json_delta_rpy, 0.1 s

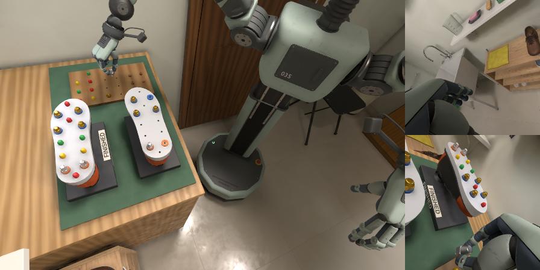R 328 -596 209, 0 0 -100, 96 -28 0, 5, tips 13 26 104, 13 51 105, 6 38 52, -8 36 47. L 545 135 380, 0 0 -100, -100 0 0, 81, tips 13 10 103, 18 -89 104, 3 -89 105, -11 -90 102. Base. Camera 750 -158 737, -53 -8 -84, -38 91 15

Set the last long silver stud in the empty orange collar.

{"right": {"position": {"x": 10.1, "y": 19.1, "z": 7.3}, "grip": 0.00}}
